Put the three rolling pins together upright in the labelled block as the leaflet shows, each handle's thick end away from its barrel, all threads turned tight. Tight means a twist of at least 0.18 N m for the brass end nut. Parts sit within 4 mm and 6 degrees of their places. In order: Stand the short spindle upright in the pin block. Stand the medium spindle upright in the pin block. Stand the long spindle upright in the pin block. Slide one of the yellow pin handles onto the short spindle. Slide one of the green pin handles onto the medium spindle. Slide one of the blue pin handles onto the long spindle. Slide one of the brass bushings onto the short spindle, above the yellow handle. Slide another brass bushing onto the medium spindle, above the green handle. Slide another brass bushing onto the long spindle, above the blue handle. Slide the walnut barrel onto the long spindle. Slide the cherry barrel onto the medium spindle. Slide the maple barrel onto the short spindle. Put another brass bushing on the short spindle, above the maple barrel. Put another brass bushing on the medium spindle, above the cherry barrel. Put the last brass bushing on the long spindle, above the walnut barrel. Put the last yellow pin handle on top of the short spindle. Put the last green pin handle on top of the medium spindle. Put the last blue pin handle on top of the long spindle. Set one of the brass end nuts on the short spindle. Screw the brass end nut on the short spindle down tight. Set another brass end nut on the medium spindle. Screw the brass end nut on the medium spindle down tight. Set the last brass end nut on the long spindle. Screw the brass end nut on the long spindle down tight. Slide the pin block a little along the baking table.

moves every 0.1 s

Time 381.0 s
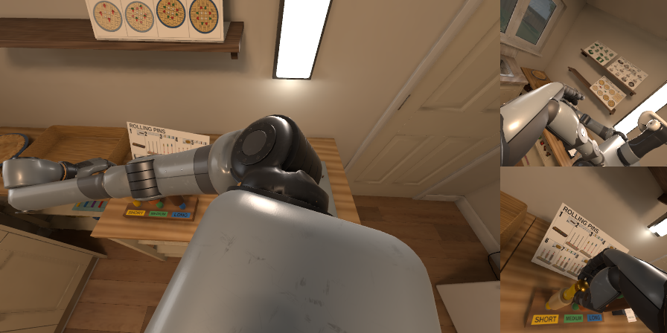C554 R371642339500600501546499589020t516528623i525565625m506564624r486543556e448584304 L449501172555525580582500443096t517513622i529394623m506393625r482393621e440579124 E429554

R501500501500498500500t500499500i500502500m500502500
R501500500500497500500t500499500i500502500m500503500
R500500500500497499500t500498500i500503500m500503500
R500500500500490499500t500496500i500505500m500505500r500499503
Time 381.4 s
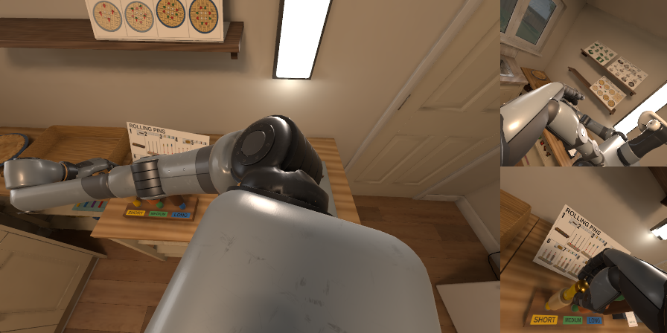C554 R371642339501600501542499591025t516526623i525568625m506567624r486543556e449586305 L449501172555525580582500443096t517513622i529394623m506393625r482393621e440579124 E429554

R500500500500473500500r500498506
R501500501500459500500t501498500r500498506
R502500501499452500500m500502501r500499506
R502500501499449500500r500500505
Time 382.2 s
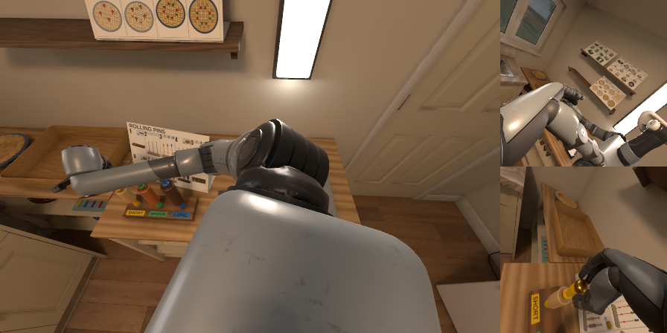C554 R371642339502600502423500564033t517522623i526572625m506572625r487540567e480599331 L449501172555525580582500443096t517513622i529394623m506393625r482393621e440579124 E429554

R500500501499449500500
R500500502499450500500
R500499502498451500500
R499498502498454500500
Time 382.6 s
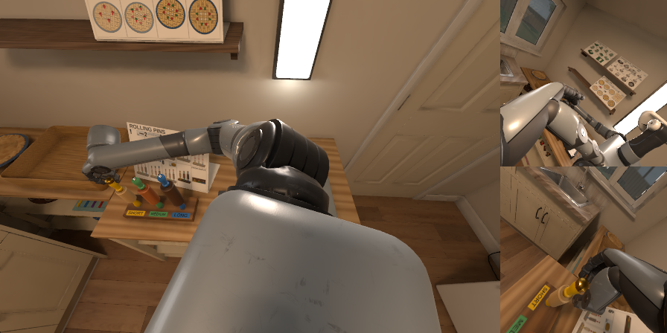C554 R371643339502600502400502493033t517522623i526572625m506572625r487540567e484590341 L449502172555525580582500443096t517513622i529394623m506393625r482393621e440579124 E429554

R498499502499455500500
R497498501499455500500
R498497500498459500500
R498498499498464500500
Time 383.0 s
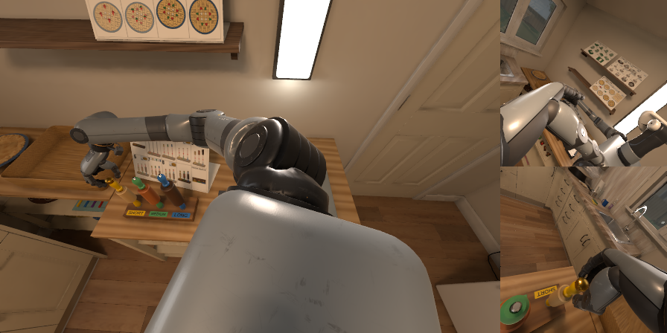C554 R371643340501600502426502433033t517522623i526572625m506572625r487540567e472582340 L449502172555525580582500443096t517513622i529394623m506393625r482393621e440579124 E429554

R498499500499468500500
R499498499499476500500
R500498498500488499500
hold
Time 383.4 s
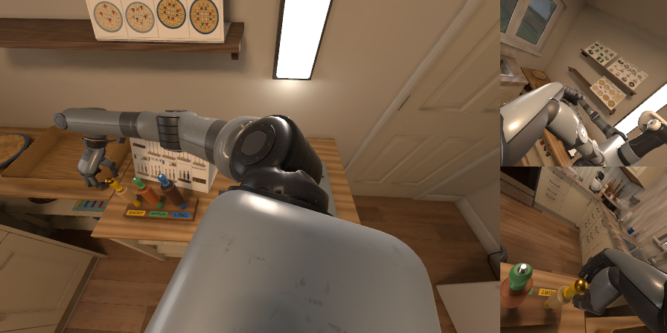C554 R371643340500600501454501411033t517522623i526572625m506572625r487540567e459575331 L449502172555525580582500443096t517513622i529394623m506393625r482393621e441579125 E429554

hold
hold
hold
R499500500500501500500t500501501i500497500m500497500
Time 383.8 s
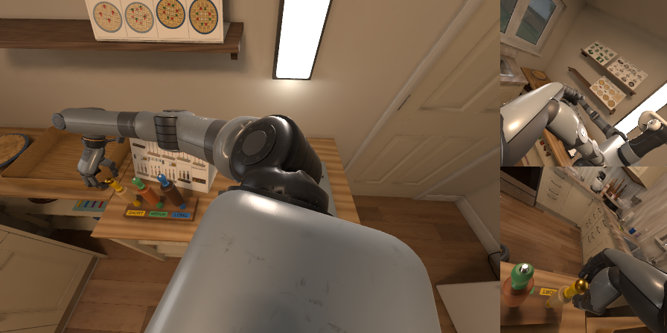C554 R371643340501600501454501411033t517522623i526572625m506572625r487540567e458575330 L449502172555525580582500443096t517513622i529394623m506393625r482393621e440579124 E429554

R499500500500502500500t500507501i499494500m500494500
R500500500500503500500t500504500i499494500
R501500500500505500500t500506500i499494500m500494500
R501500500500506500500t500506499i500496499m500497499
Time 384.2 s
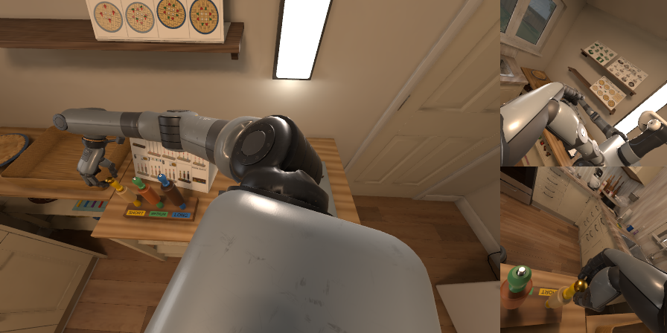C554 R371643340501600501450501413023t517527624i525567625m506565625r487540567e460577332 L449502172555525580582500443096t517513622i529394623m506393625r482393621e441579125 E429554

R501500501500509500500t502518495i499491497m500493497r500500498
R500500501500521500500t503527490i499487495m500489495r500500497
R501500501500535501500t503521493i499489497m500492497
R502500499500542501500t503517495m500494498r500500497
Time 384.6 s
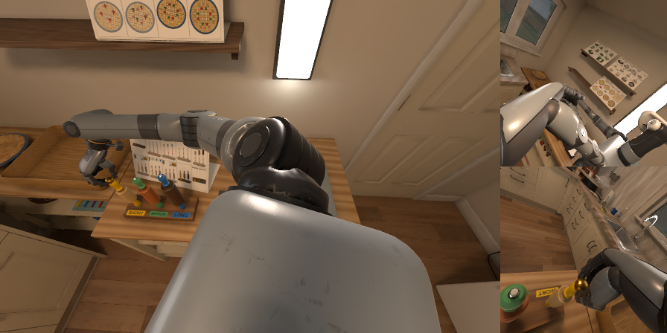C554 R371643340501600502425502434018t516530623i525567625m506563624r487540564e472582339 L449502172555524580582500443096t517513622i529394623m506393625r482393621e441579125 E429554

R502500498500545501500t504519494i499487496m500493497r500500497e536530504
R501500498500547501500t504521492i499486495m500492496r500500497e528535492
R500500499500548501500t504520493i499487496m500493497r500500497
R498500499500548501500t504519493
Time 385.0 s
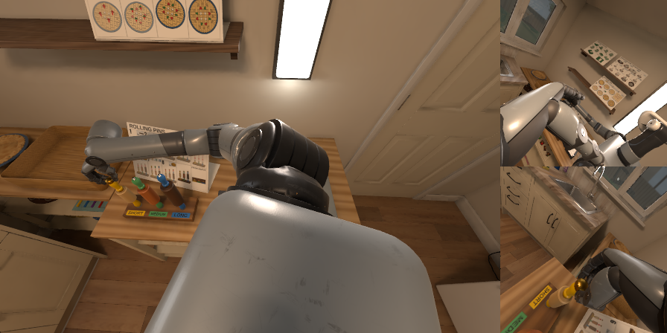C554 R371643339501600500400501498018t516530623i525566624m506562623r487540560e484594338 L449501172555525580582500443096t517513622i529394623m506393625r482393621e440579124 E429554

R499500499501549501500t504520493r500501497
R500499500501551500500i499487496
R499499500501551500500t504521493i499486496m500493497
R499500500501551500500r500501499
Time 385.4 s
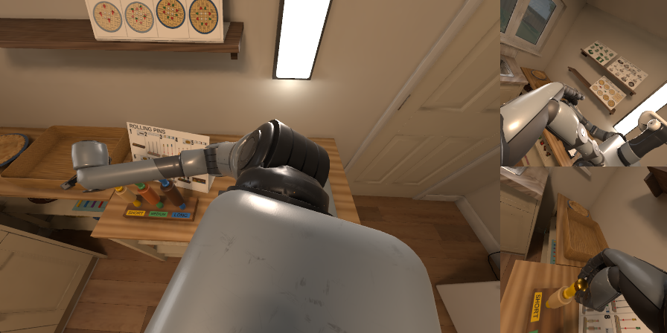C554 R371643339501600500425501567018t516530623i525566625m506562623r487541558e480602328 L449501172555525580582500443096t517513622i529394623m506393625r482393621e440579124 E429554

R499500500501550500500t505522493
R499500500501551499500t505521493r500501499
R499500499501551499500
R499500499501548499500e456474470
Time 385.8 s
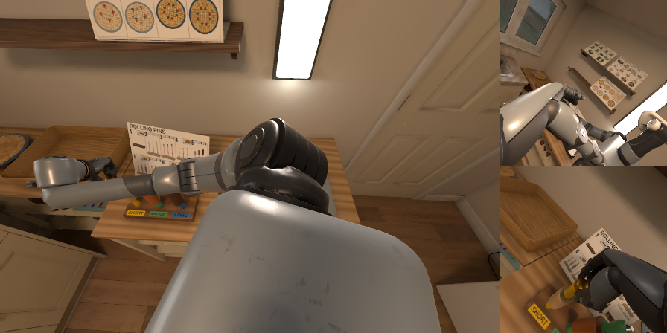C554 R371643339499600500492500600018t517530623i525567625m506562623r486542557e464599313 L449502172555525580582500443096t517513622i529394623m506393625r482393621e440579125 E429554

R499500499501543499500
R500500500501538499500e460460476
R501500499501526499500
R501499501500511499500
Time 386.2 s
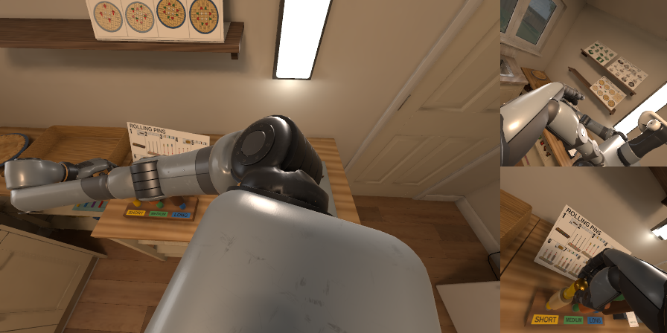C554 R371643339500600501545499589018t517530623i525567625m506562623r486542556e449585303 L449501172555525580582500443096t517513622i529394623m506393625r482393621e441579125 E429554

Rt503516495i499488497m500496499
R501500501500500500500t503514496i499489497m500498499
hold
Ri499489497m500497499
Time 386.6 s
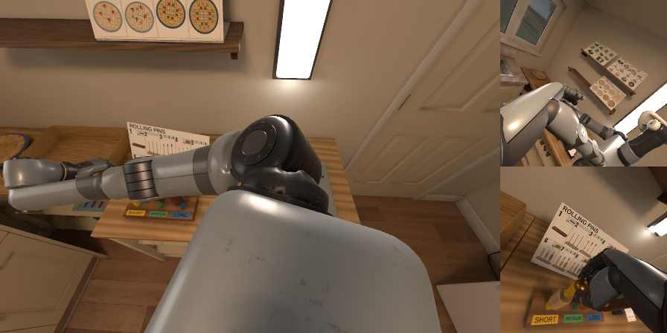C554 R371643339500600501547499588018t517530623i525567625m506563623r486542556e447584302 L449501172555525580582500443096t517513622i529394623m506393625r482393621e440579124 E429554

hold
Rt502509497i499493498m500498499
R500500500500499500500t500502500i500498500m500499500
R500500500500498500500t500499500i500501500m500501500
R500500500500497500500t500499500i500501500m500502500
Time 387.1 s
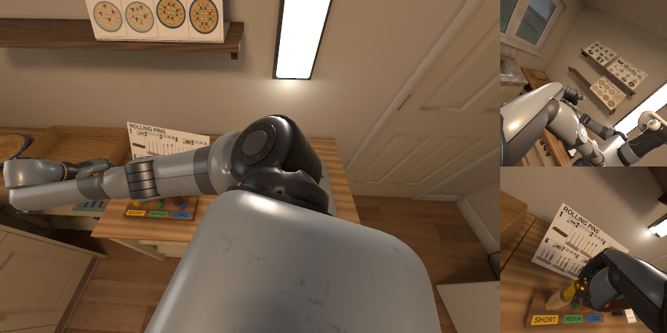C554 R371643339500600501545499589021t517528623i525568625m506563624r486542556e448584303 L449501172555525580582500443096t517513622i529394623m506393625r482393621e440579124 E429554

R500500500500497500500t500499500i500502500m500503500
R501500500500497500500t500498500i500502500m500503500
R500500500500490500500t500495500i500504500m500505500r500499502
R500500500500473500500t500495500m500505500r500499505
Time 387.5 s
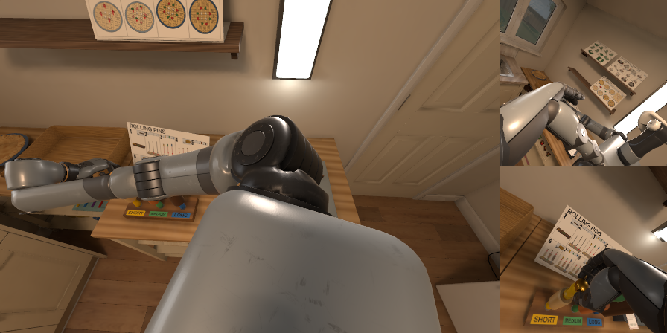C554 R370643339500600501537499593027t517526623i526571625m506567624r487542557e451588306 L449501172555525580582500443096t517513622i529394623m506393625r482393621e440579125 E429554

R501500501500458500500i500501499r500499505
R503500501500451500500m500502501r500499506
R502500501500450500500i500499500r500499505
R501500500499449500500r500499504
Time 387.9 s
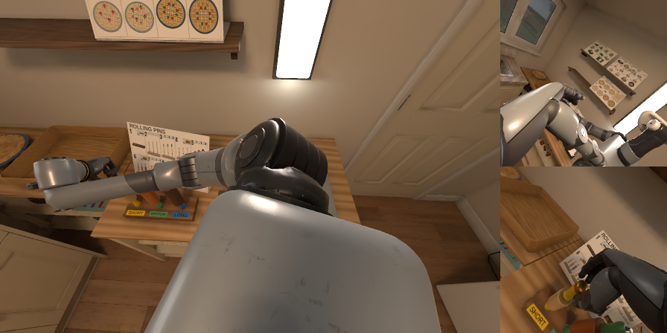C554 R371643339500600501470499595032t517523623i526572624m506571624r487540564e469599320 L449501172555525580582500443096t517513622i529394623m506393625r482393621e440579124 E429554

R500500499499448500500
R500500500500448500500r500500501
R500500500499449500500r500500501
R500499501499450500500
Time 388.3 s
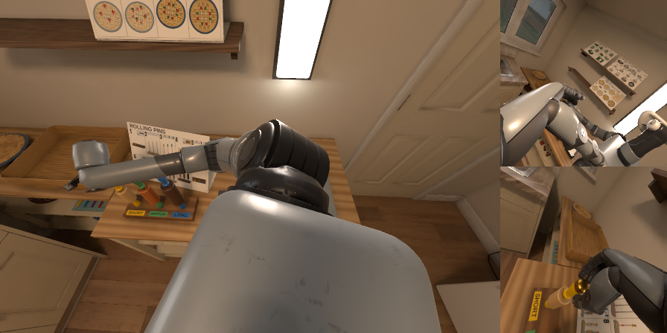C554 R371643339501600501411501546032t517522623i526571625m506571625r487540566e483599333 L449501172555524580582500443096t517513622i529394623m506393625r482393621e440579125 E429554

R500499501499450500500
R499499501498451500500
R499499502498452500500
R499499502499454500500
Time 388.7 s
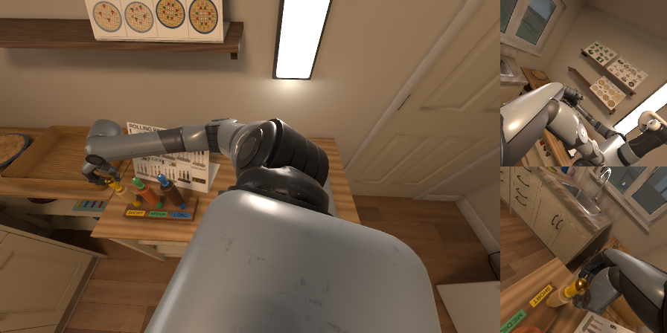C554 R371643339501600502404502473032t517522623i526571625m506571625r487540567e482589341 L449501172555525580582500443096t517513622i529394623m506393625r482393621e440579124 E429554

R498498501499455500500
R498497500498459500500
R498497499499467500500
R499499499499472500500
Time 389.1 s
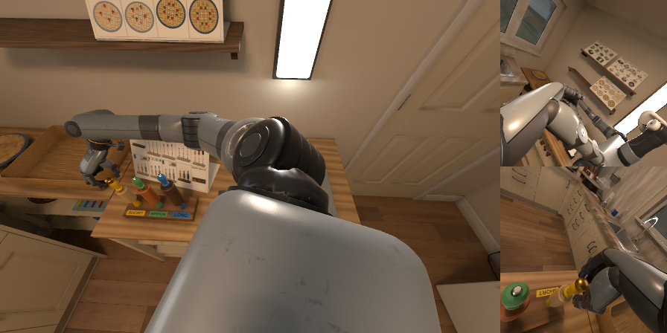C554 R371643340501600502436502423032t517522623i526571625m506571625r487540567e468581337 L449501172555525580582500443096t517513622i529394623m506393625r482393621e440579124 E429554

R499499500499475500500
R499499499500483500500
R500499499
hold
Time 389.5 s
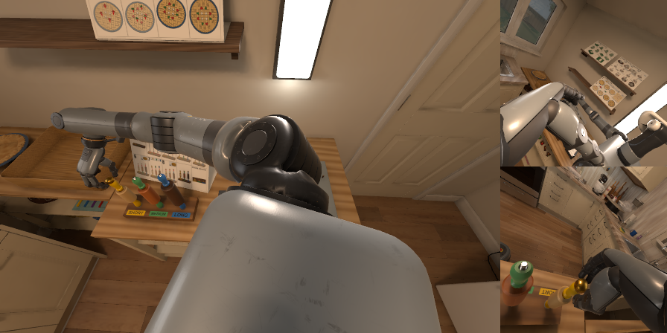C554 R371643340500600501457501410032t517522623i526571625m506571625r487540567e457575329 L449502172555524580582500443096t517513622i529394623m506393625r482393621e441579125 E429554

hold
hold
hold
R500500500500501500500t500504500i499494500m500495500
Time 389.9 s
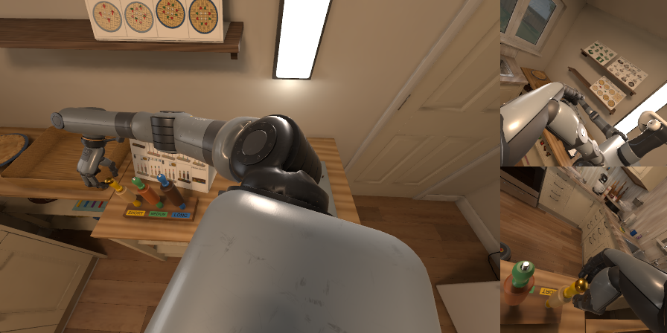C554 R371643340500600501457501410032t517522623i526571625m506571625r487540567e456575329 L449501172555525580582500443096t517513622i529394623m506393625r482393621e440579124 E429554

R501500500500502500500
R502500500500503500500i499494500m500495500
R502500500500505500500t500503501i500495500m500495500
R501500501500506500500t501504499i500496499m500497499
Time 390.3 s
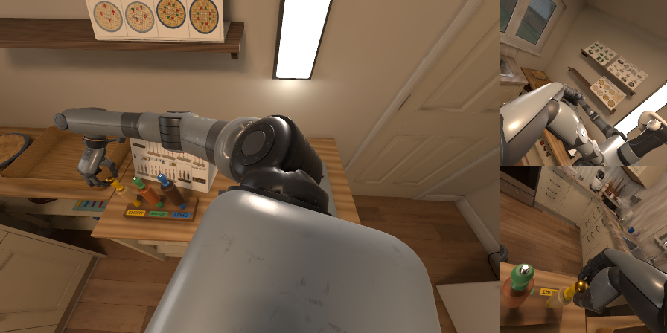C554 R371643340500600501452501412023t516526624i525565625m506565625r487540567e460577332 L449501172555525580582500443096t517513622i529394623m506393625r482393621e440579124 E429554

R500500501500508500500t502519495i499490497m500492497r500500498
R500500501500521500500t504531488i499484494m500488494r500500497
R501500500500534500500
R502500499500541500500i499482494m500488495r500500497
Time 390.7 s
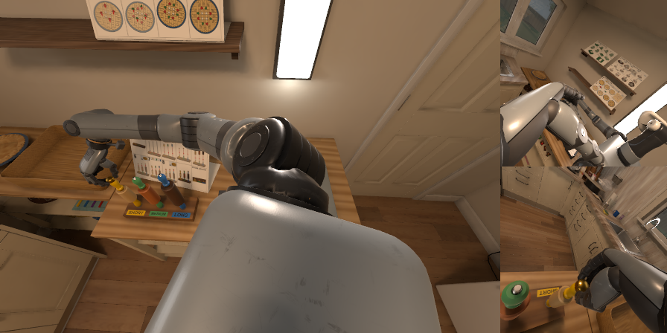C554 R371643340501600501428502431018t515529623i525565625m506562623r487540564e472583338 L449501172555524580582500443096t517513622i529394623m506393625r482393621e441579125 E429554

R502500498500545501500t505527490r500500497e538528506
R501500499500547502500t505524491i499483494m500490496r500500497e531534494
R500500499500548501500t505522492i499485495r500500497
R499500499500548501500t504520494i499487496m500493497r500500497
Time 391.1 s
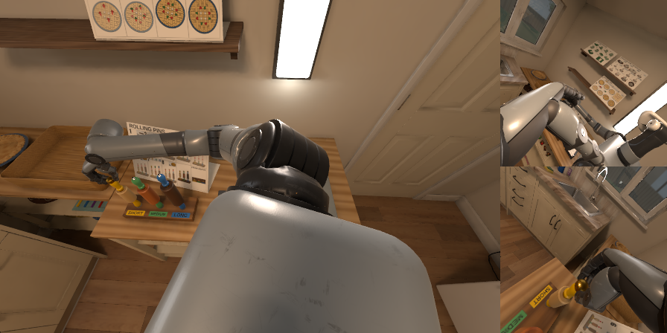C554 R371643340501600500400501494018t516529623i525565625m506562623r487540560e484594338 L449501172555525580582500443096t517513622i529394623m506393625r482393621e440579124 E429554

R499500499501550501500t504519494m500493498
R499500499501551500500t503518495m500494498r500501498
R500500500501550500500
R499500500501552500500t503517495r500501499
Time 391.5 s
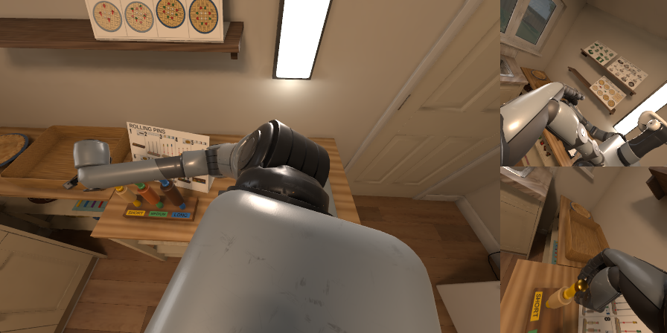C554 R371643339500600500423500564019t516528623i525565625m506562624r487541558e481603327 L449501172555525580582500443096t517513622i529394623m506393625r482393621e440579124 E429554

R499500500501551500500i499488497r500501499
R499500499501551499500r500501499
R499500499501551499500t504518495r500501499
R500500499501549499500e456474470
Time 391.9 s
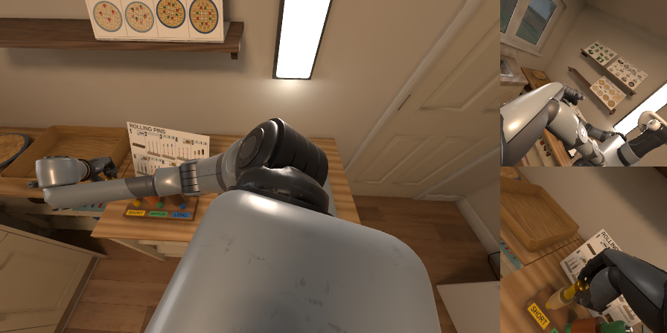C554 R371643339500600500489500599019t516528623i525565625m506562624r487542557e465600313 L449501172555525580582500443096t517513622i529394623m506393625r482393621e440579124 E429554

R500501499501545499500
R500501499501540499500t503516495i499488496m500495498e459458476
R500500500500527499500
R501500502
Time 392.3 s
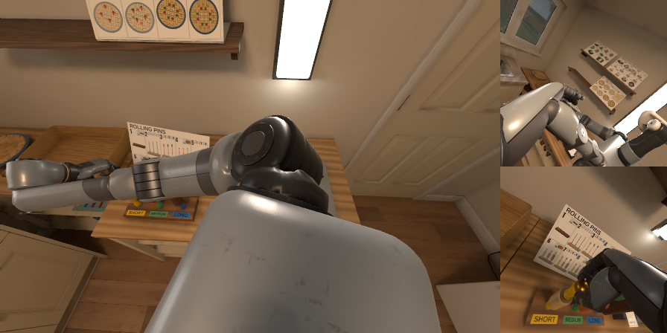C554 R371643339500600501545499589019t516528623i525565625m506562624r486542556e449585303 L449502172555525580582500443096t517513622i529394623m506393625r482393621e440579125 E429554

R501500500500502500500t503514496i499490497m500497499
hold
R501500501
hold
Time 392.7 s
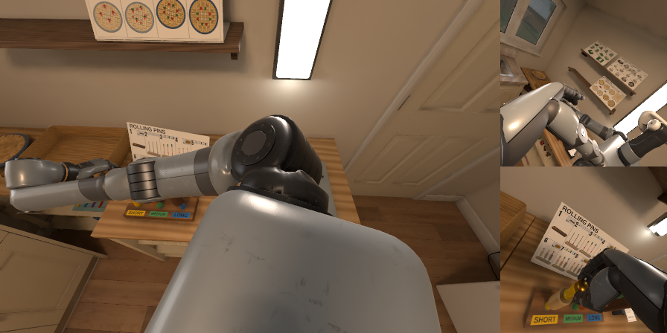C554 R371643339500600501547499589019t516528623i525565625m506562624r486542556e448585302 L449502172555525580582500443096t517513622i529394623m506393625r482393621e440579124 E429554

Rt503515496m500496499
Rt503513497m500497499
Rt501506499i500496499m500498500
R500500500500499500500t500499500i500501500m500500499
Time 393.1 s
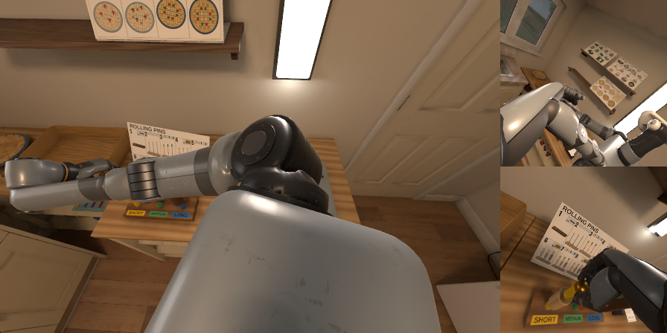C554 R371643339500600501546499589020t516527623i525565625m506563624r486542556e448585302 L449502172555525580582500443096t517513622i529394623m506393625r482393621e440579125 E429554

R500500500500498500500t500499500m500501500
R501500501500497500500t500499500i500502500m500502500
R500500500500497500500t500498500i500502500m500503500
R500500500500496500500t500496500i500504500m500504500
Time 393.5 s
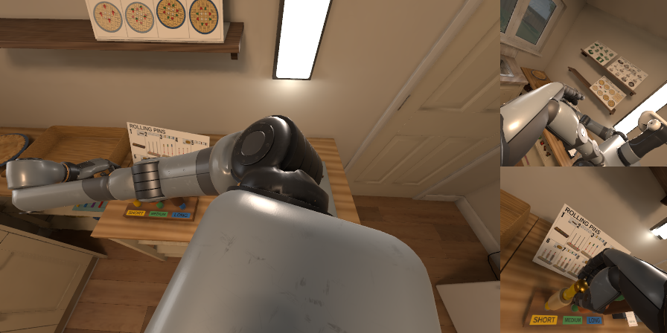C554 R371643339500600501542499591025t516525623i525568625m506565624r486542556e450587303 L449502172555525580582500443096t517513622i529394623m506393625r482393621e440579124 E429554

R500500500500482500500t500495500i501505500m500506500r500499504
R501500500500464500500t501497500m500505500r500498506
R502500501500453500500t501500500r500498507
R502500501500450500500m500502500r500499506
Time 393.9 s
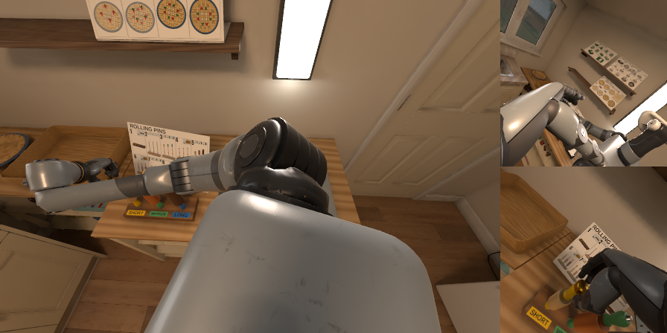C554 R371643339501600501487499599033t517522623i526572625m506571624r487540563e463598314 L449502172555525580582500443096t517513622i529394623m506393625r482393621e440579125 E429554

R501500501500449500500i500500499r500500504
R500500500499449500500
R500500499499449500500r500500501
R500499500499448500500r500500501
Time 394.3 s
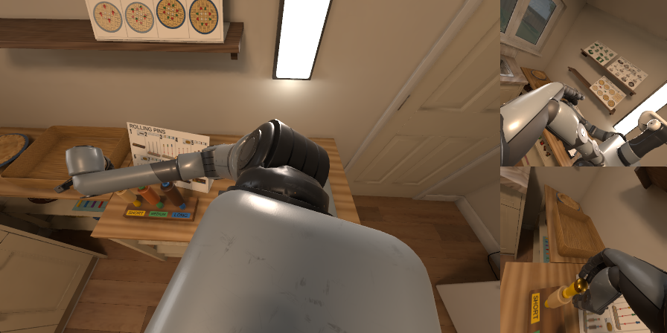C554 R371643339501600501421500561033t517522623i526572624m506572624r487540566e479602328 L449502172555524580582500443096t517513622i529394623m506393625r482393621e440579125 E429554

R500499501499449500500
R500499501499449501500e512479529
R500499501499450501500
R499499502499452500500
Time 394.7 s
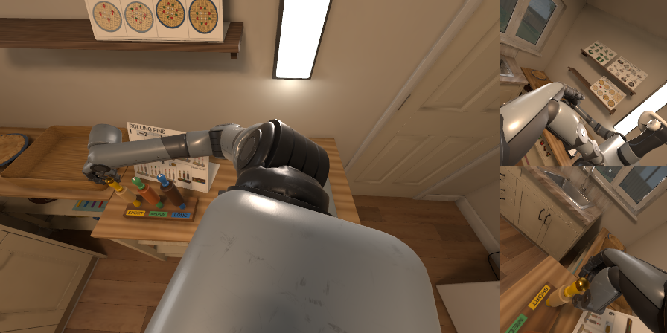C554 R372643339501600502401501490033t517522623i526572624m506572624r487540567e485593339 L449501172555525580582500443096t517513622i529394623m506393625r482393621e440579124 E429554

R498499502498453499500
R498498501498453499500
R498497500499456500500
R498498500499464501500
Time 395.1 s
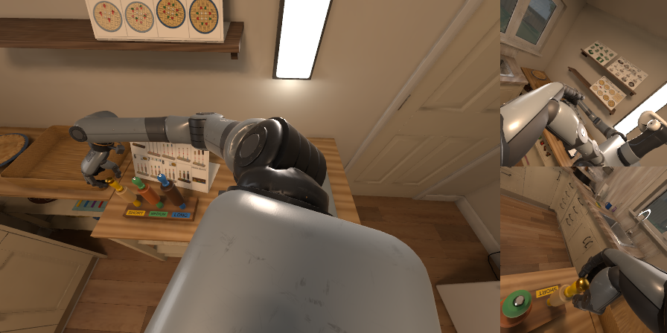C554 R371643340501600502429502430033t517522623i526572624m506572624r487540567e473584339 L449501172555525580582500443096t517513622i529394623m506393625r482393621e440579124 E429554

R498498500498472500500
R499498500499474499500
R499498499500477500500
R500499499500487500500
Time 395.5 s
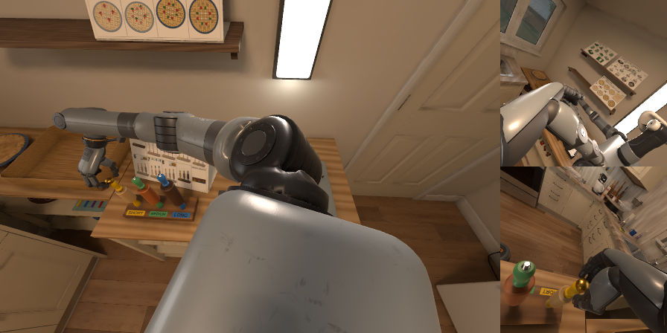C554 R371643340500600501458500409033t517522623i526572624m506572624r487540567e458576330 L449501172555525580582500443096t517513622i529394623m506393625r482393621e440579124 E429554

hold
hold
hold
hold
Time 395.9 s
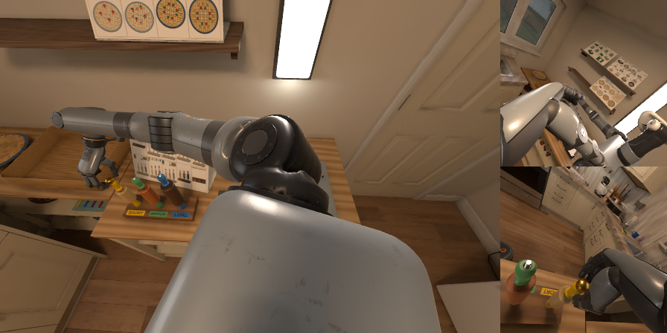C554 R371643340500600501459501409033t517522623i526572624m506572624r487540567e455574328 L449501172555525580582500443096t517513622i529394623m506393625r482393621e440579124 E429554

R499500500500501500500
R498500500500502500500t500504500i499495500m500494500
R499500500500504500500i499490500m500491500
R501500501500505500500t500504500m500496500
